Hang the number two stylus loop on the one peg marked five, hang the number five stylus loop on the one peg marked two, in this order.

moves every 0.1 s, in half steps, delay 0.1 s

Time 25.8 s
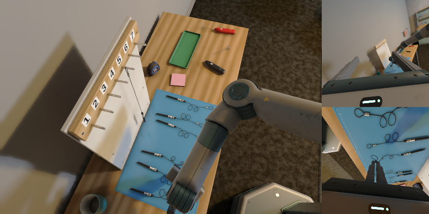C564 R517714283516591539423486563006e557635323 L533565130458507590588527539128e616625062

R447408535499524531500
R442408540497524532500
R436408541496524533500
R433408543494522534500
R433408543492522535500
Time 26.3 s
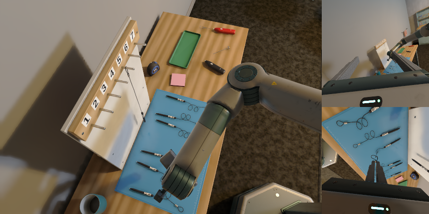C564 R506697290503593536439473575006e559625331 L533565130458507590588527539128e616625062

R433408543490522536500
R435406540489522537500
R441404538489522537500
R446400534487520538500
R452398530485520539500
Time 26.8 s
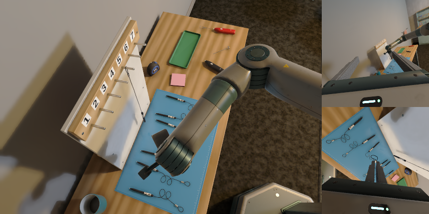C564 R493679298486594530459467585006e562615338 L533565130458507590588527539128e616625062

R459396526483520538500
R464392521481520539500
R470390515481518539500
R474388511478518538500
R481386504476518539500
